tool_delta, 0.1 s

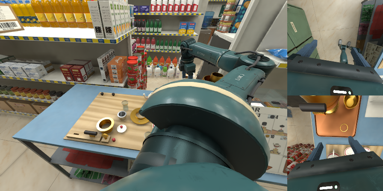R 273 344 602, 22 98 2, 9 0 -100, 82. L -545 254 -223, 0 100 0, 45 0 89, 110. Base. Head -63 38. Camera 1387, 0 62 79, 100 0 0

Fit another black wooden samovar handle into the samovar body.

R440521501502499485500 L500500500 B500500500 E501500
